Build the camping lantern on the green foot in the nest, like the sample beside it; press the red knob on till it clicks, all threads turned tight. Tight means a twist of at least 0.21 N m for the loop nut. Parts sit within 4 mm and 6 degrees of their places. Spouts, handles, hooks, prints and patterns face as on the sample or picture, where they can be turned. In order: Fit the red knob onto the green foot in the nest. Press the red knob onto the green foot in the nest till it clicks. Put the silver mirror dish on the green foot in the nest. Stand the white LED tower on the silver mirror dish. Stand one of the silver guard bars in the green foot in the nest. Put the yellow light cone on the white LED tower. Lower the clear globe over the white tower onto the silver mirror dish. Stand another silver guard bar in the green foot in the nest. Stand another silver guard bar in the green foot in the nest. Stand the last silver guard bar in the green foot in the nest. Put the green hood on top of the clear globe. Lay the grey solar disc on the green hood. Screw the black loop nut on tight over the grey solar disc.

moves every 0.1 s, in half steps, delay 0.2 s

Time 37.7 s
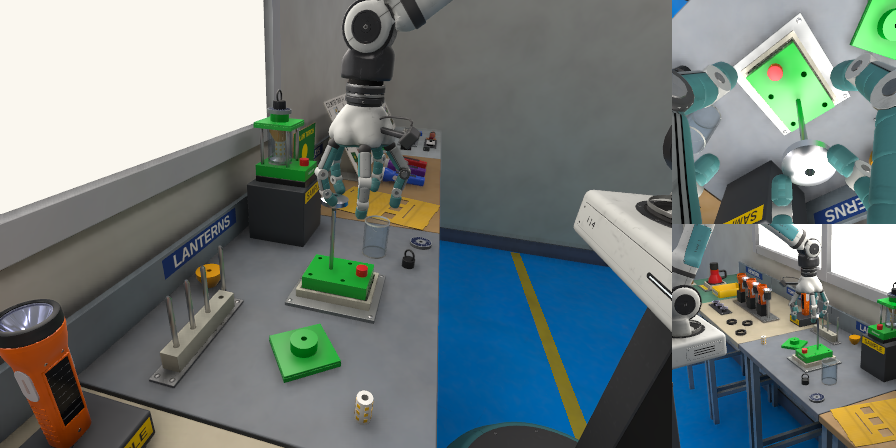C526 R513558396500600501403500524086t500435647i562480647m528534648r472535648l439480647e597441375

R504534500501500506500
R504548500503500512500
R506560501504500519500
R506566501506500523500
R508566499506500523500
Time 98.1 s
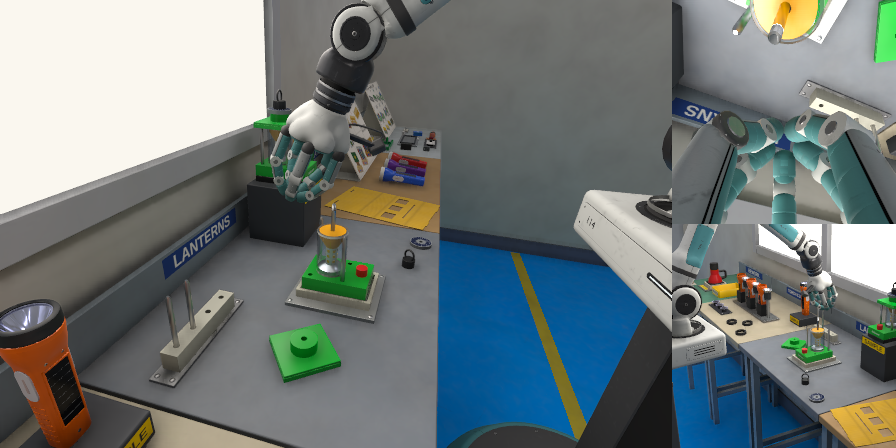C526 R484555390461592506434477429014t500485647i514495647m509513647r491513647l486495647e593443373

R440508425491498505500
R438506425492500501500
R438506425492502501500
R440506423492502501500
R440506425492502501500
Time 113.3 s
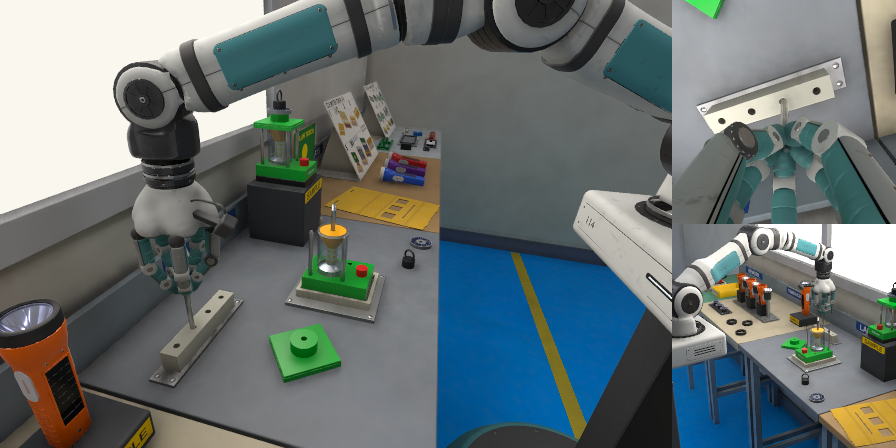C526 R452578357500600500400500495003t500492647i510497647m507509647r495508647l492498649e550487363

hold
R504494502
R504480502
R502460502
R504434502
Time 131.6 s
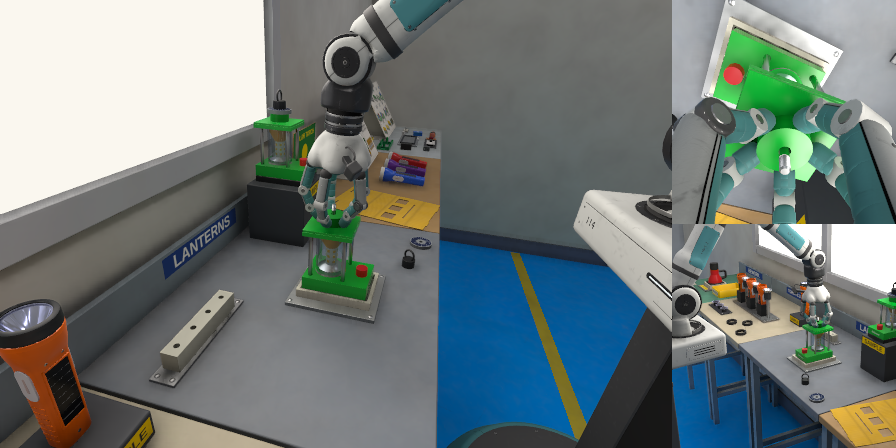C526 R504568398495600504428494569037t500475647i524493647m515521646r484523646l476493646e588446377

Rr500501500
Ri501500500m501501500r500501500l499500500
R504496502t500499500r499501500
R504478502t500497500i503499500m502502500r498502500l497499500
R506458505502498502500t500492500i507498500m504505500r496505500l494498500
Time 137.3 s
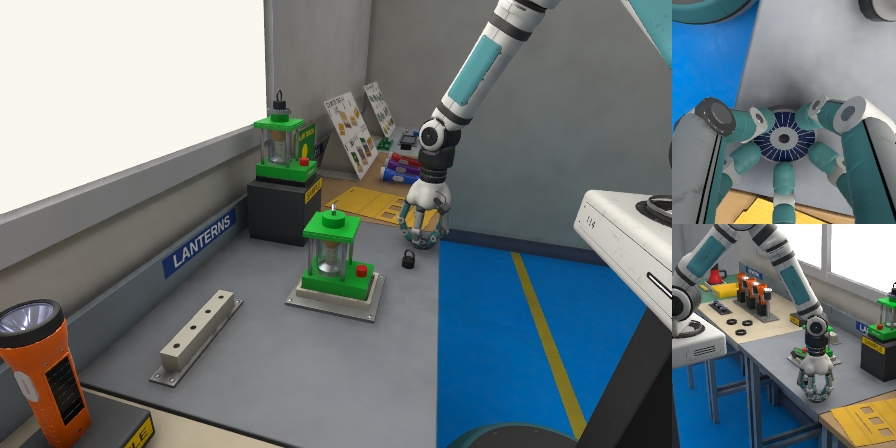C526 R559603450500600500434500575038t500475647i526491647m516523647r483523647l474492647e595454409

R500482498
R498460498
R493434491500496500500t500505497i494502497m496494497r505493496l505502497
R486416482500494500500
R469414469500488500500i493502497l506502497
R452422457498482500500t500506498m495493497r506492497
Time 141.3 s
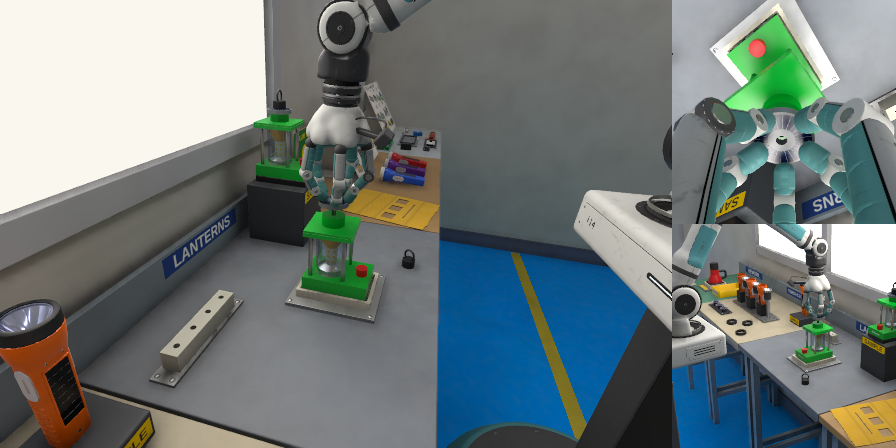C526 R503558398499600503402498522034t500476647i524493646m512516644r483525648l480494644e590444376

R502510500
R502508500
R502508500
R502508500m499500500l501500500
R502506502
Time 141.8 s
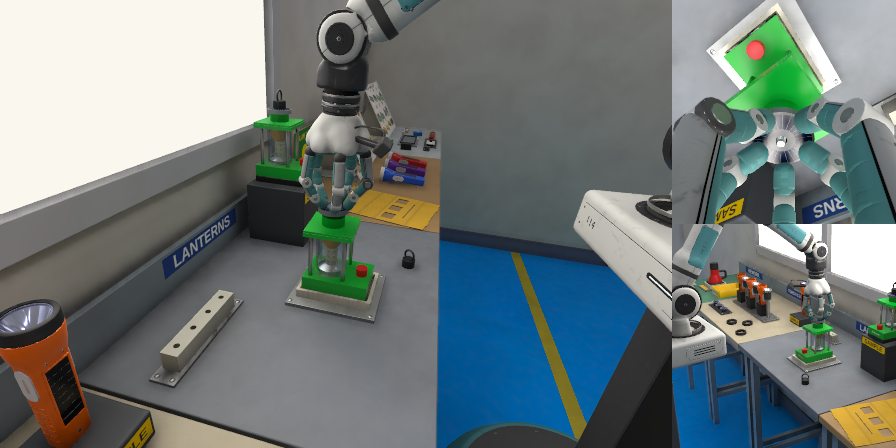C526 R503561398499600503402498522034t500476647i524493646m512516644r482524648l480494644e589445377

hold
hold
R502500500
Rt500503498i497501498m502502500r505492496l497499501
Rt500496499i503499499m506507501r501498497l492497502
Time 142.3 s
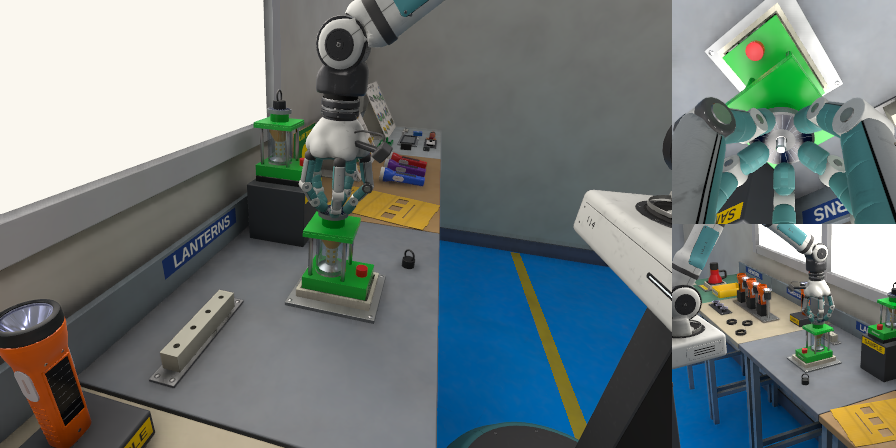C526 R503562398499600503402498522033t500475647i524492646m511516644r482524648l481494644e589445377

Rt500491500i507497501m508511503r498502499l488496503
Rt500491500i508497501r497504499l489497502
Ri506498501m504506502
Rt500498500l495499501
R502496502i501500500l498499500
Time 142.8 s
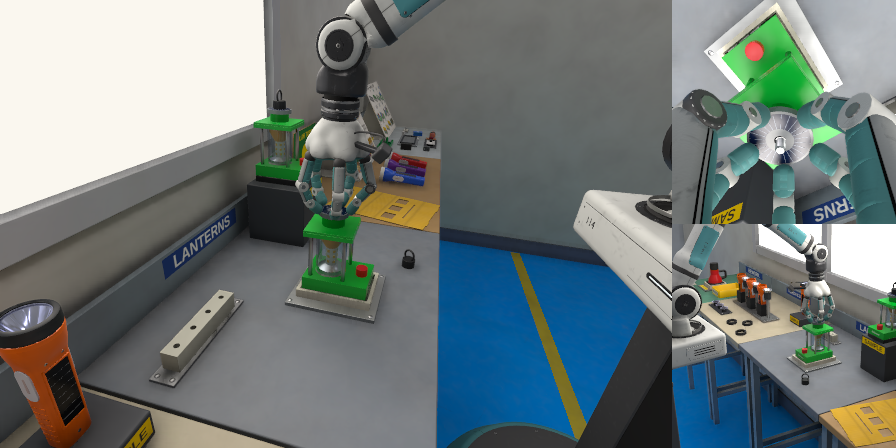C526 R503563398499600503402498522049t500467646i531490647m519526646r481526647l470490646e589445377

R502482502500498502500
R504466502500494502500
R513458505503484506500
R523458511505474513500
R531472515506472515500
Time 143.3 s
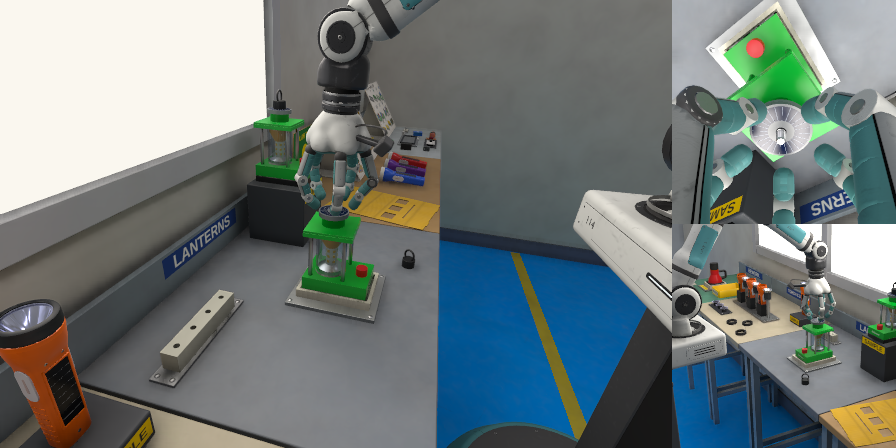C526 R504558398497600503402496518052t500466646i533490647m520527647r480528646l467489646e593443376

R534492520508472515500l501500500
R544512525508470517500
R553524530510470517500
R565532535514472516500
R570536540517474514500
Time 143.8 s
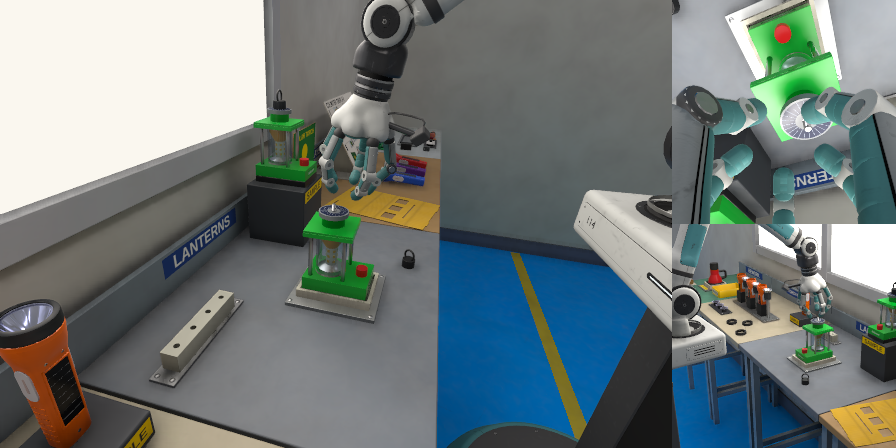C526 R513555403480598507402481490052t500466646i533490647m520527647r480528646l468489646e608437374

R574540542519474510500
R578544545519472506500
R580544545518472500500
R578544545517474494500
R570542542515474490500
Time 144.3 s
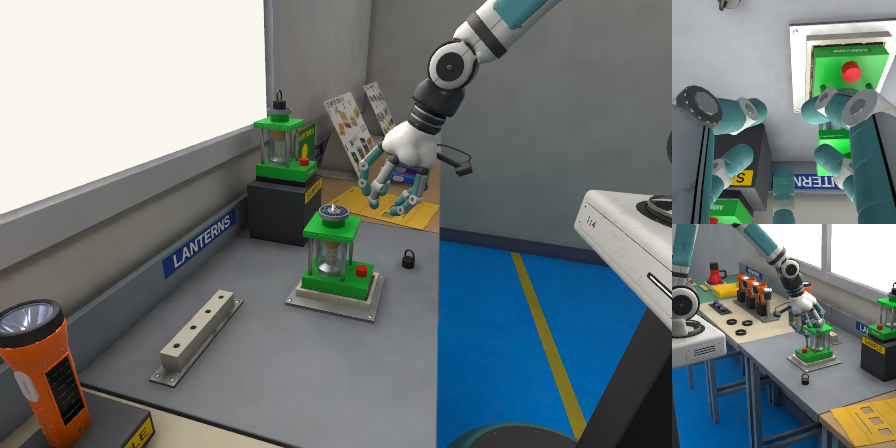C526 R532567415468593515411475461052t500466646i533490647m520527647r480528646l468489646e617435375

R559542534513476489500
R536548522507480489500
R515554512500482484500
R503548506490490477500
R498536504483498472500
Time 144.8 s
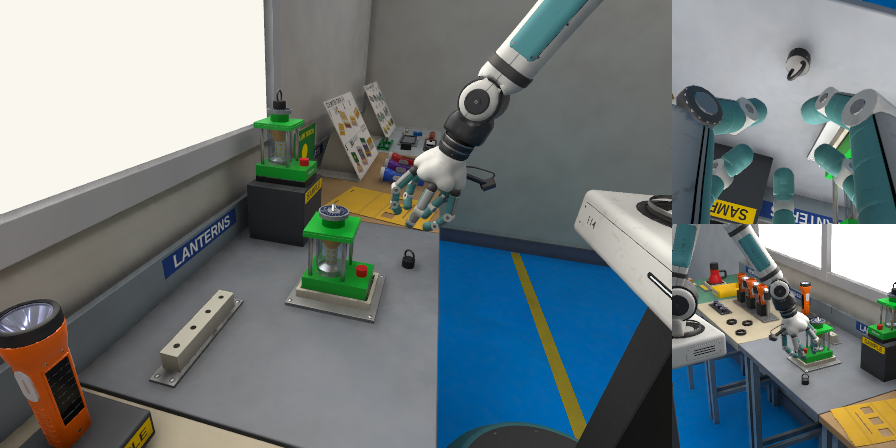C526 R546580424472594518421488440052t500466646i533490647m520527647r480528646l468489646e610438381

R498530502481500472500
R500528502482500476500
R500522500486500482500
R500514500491500487500
R500506500
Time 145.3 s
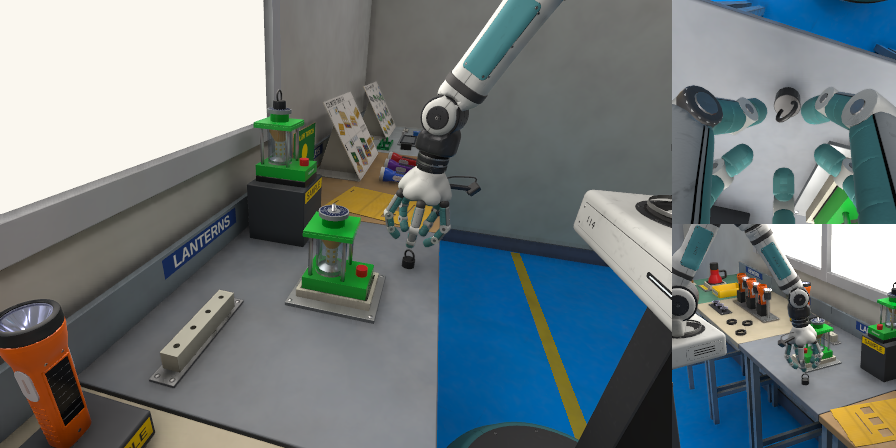C526 R546590425496600503421498438052t500466646i533490647m520527647r480528646l468489646e597444390

R502500500498500498500
R502498500
hold
hold
hold
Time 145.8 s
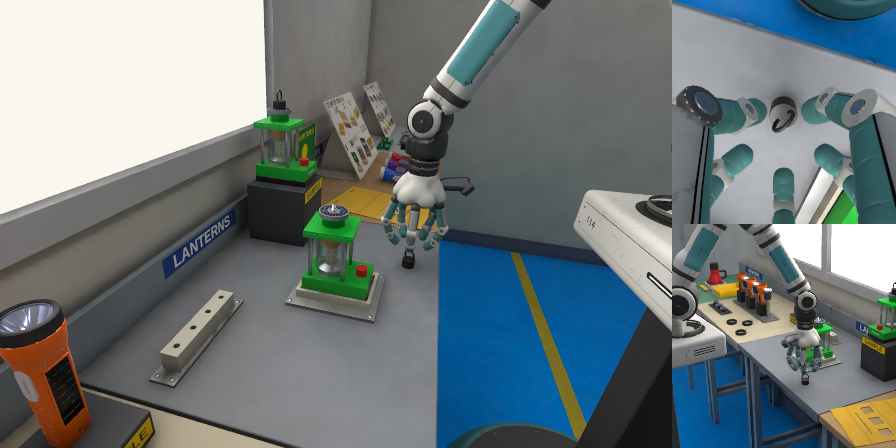C526 R546591424500600500421500438052t500466646i533490647m520527647r480528646l468489646e595445392

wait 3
R500498498500494502500t500503500i497501500m498497500r502498500l502501500
R500500498500488502500t500504500i495501500r503496500l504502500
R502500500500480500500t500500501i499500500m499499499r501500500l500501500
R502502502500472500500t500504499i494502498m496494497r504495498l506502498
R502502500500470500500t500501500i498501500m499499500r501499500l501500500
R502506500500472500500t500503499i496501499m498498499r502497499l503501499
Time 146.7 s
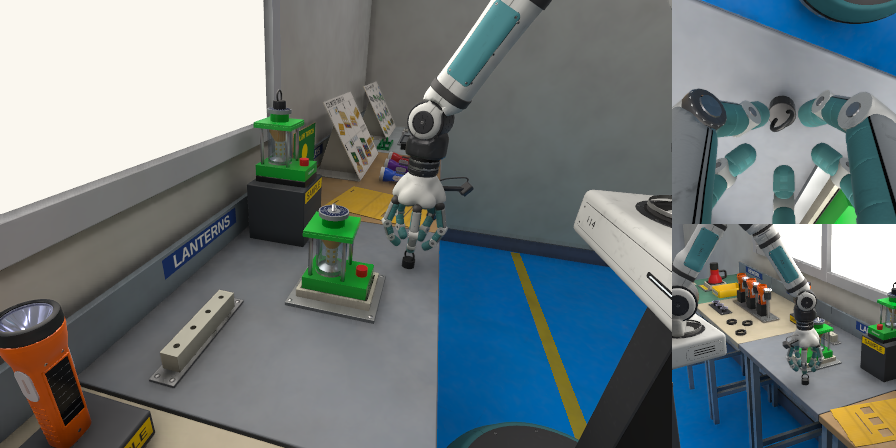C526 R546592424500600500429500429047t500468647i530490647m518525646r482526646l470491646e595446392

R502518500500480500500t500507498i491503497m495493497r505493497l508503497
R502532500500490500500t500500501i499500500m500500501r499500500l499500500
R502542500t500498501i503499502m502503502r498502502l498499502
R502542500i506498502
R502532500r499502501
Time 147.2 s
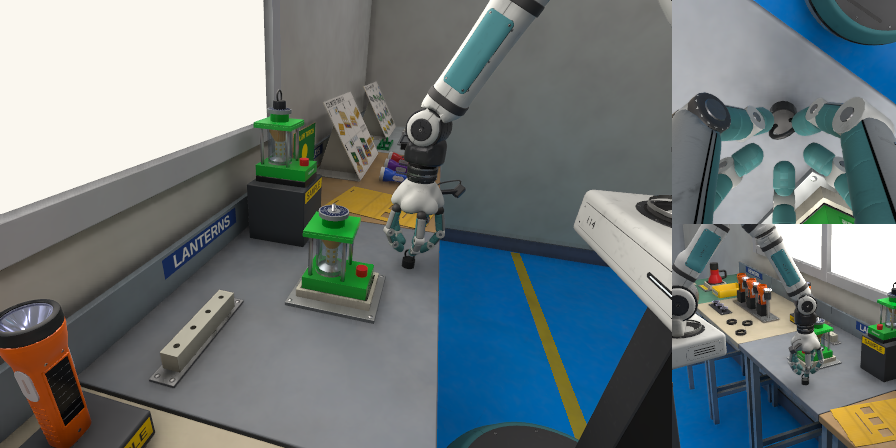C526 R546597424500600500444500417036t500473646i523492645m515520645r485521645l475492645e590449395

R502522500
R502510498
hold
hold
hold
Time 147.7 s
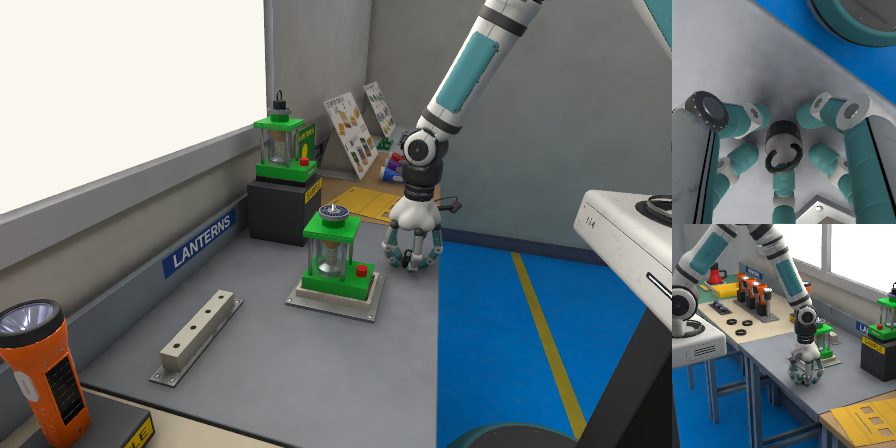C526 R546604424500600500443500418043t500470647i528491647m517524647r483524647l472491647e587452397

R502500500t500503500i497501500m498497500r502497500l504501500
Rt500505500i495502500m497496500r503496500l505502500
Rt500505500m497496500r503496500l505502500
Rt500505500i495502500m497495500r503496500l505502500
R502498500t500505500i495502500m497495500r503496500l505502500
Rt500505500i495502500m497495500r503496500l505502500
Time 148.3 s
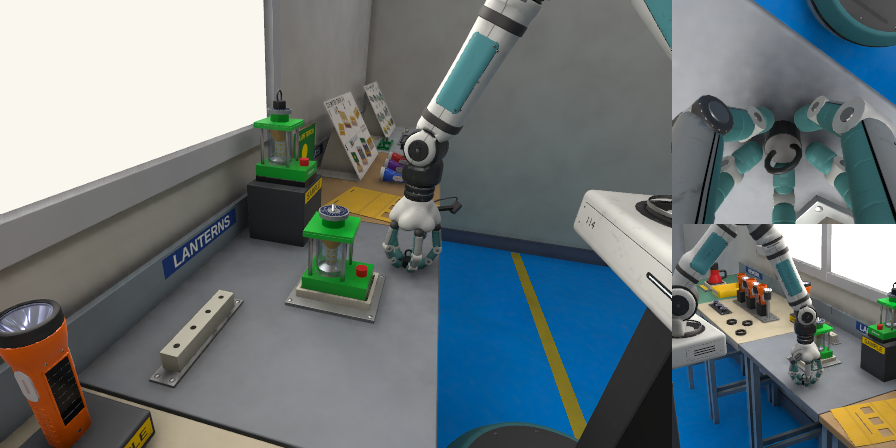C526 R546604424500600500443500418034t500475647i524492647m514520647r485520647l477493647e587452397

Rt500505500i495502500m497495500r503496500l506502500
Rt500503500i495501500m498497500r503496500l506502500
Rt500502499i496501498m497496498r502497498l504501498
Rt500505497i492502495m494492495r505493495l508502495
Rt500507496i490503494m493491493r506492494l510503493
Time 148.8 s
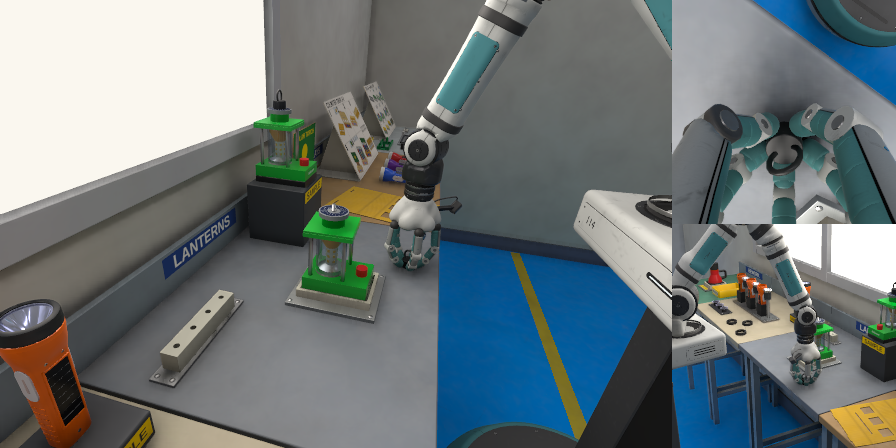C526 R546604424500600500443500418024t500480647i519494648m512516648r488516648l482494648e587452397

Ri491503495m494492494
Rm494493495r505493496l509503495
hold
Ri492504496
hold
hold
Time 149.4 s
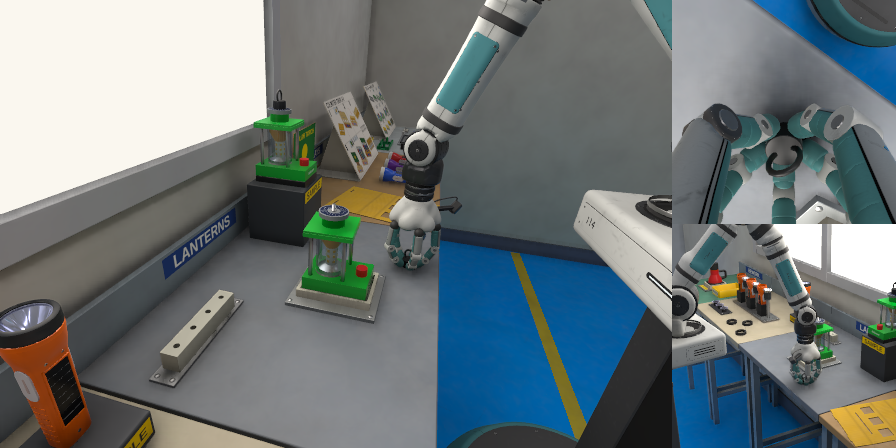C526 R546604424500600500443500418022t500481646i518494646m511515646r488516646l482495647e587452397

R502482500
R502462500
R498440498
R493422493500498500500
R481412486500494500500
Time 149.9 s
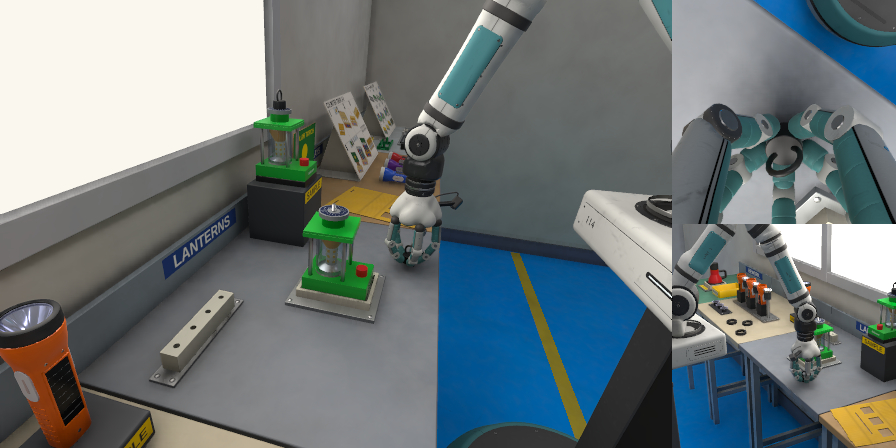C526 R546599424500600500443500418022t500481646i518494646m511515646r488516646l482495647e592448394

R470412481500492500500
R458418475500490500500
R449426470500488500500
R440436463500486500500
R434444461498486500500
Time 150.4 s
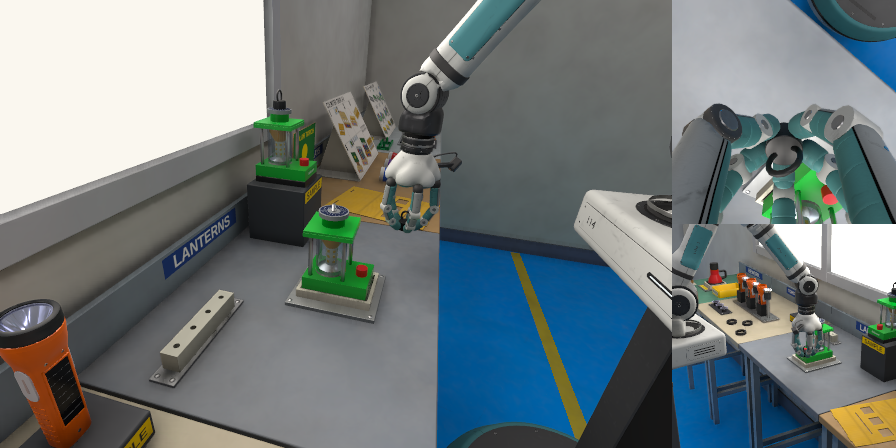C526 R538576419500600501449500414022t500481646i518494646m511515646r488516646l482495647e601441383

R432448458498486500500
R430450458500484500500
R430450458500484502500
R430452458498486502500
R434458461498488500500
